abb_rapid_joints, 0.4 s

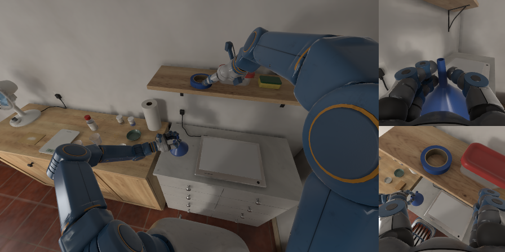R joints -54 31 -47 84 23 38 57, 601 -16 588, 61 32 -72, 49 -87 3, 115, tips 0 -72 116, 16 70 118, -15 70 118. L joints 57 73 34 90 60 49 -70, 554 185 222, 58 -81 0, -81 -58 0, 14, tips 0 19 117, 15 -17 117, -15 -17 118. Torso joints 387. Camera 60 15 872, 68 13 -72, 19 -98 0
T_ROB_R: MoveAbsJ [-53.6,30.7,-47.0,83.8,23.1,37.5,57.5], vmax, fine, tool0;
T_ROB_R: g_MoveTo 114.6;
T_ROB_R: Set_thumb [0.0,-71.8,115.5];
T_ROB_R: Set_index [15.6,70.3,117.7];
T_ROB_R: Set_middle [-15.0,69.8,117.8];
T_ROB_L: MoveAbsJ [56.8,73.2,33.5,90.2,59.8,49.4,-69.8], vmax, fine, tool0;
T_ROB_L: g_MoveTo 13.6;
T_ROB_L: Set_thumb [0.0,19.5,116.5];
T_ROB_L: Set_index [14.8,-16.9,117.4];
T_ROB_L: Set_middle [-15.4,-16.6,118.0];
Set_torso [386.9];

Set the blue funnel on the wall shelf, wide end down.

T_ROB_R: MoveAbsJ [-61.0,17.1,-56.5,96.8,16.8,35.9,56.3], vmax, fine, tool0;
T_ROB_R: g_MoveTo 114.4;
T_ROB_R: Set_thumb [0.0,-72.0,115.5];
T_ROB_R: Set_index [15.5,70.2,117.7];
T_ROB_R: Set_middle [-14.6,69.1,118.3];
T_ROB_L: MoveAbsJ [58.7,69.9,35.7,95.3,62.3,47.4,-71.2], vmax, fine, tool0;
T_ROB_L: g_MoveTo 0.0;
T_ROB_L: Set_thumb [0.0,16.5,115.3];
T_ROB_L: Set_index [15.1,-15.6,116.8];
T_ROB_L: Set_middle [-15.1,-13.9,117.0];
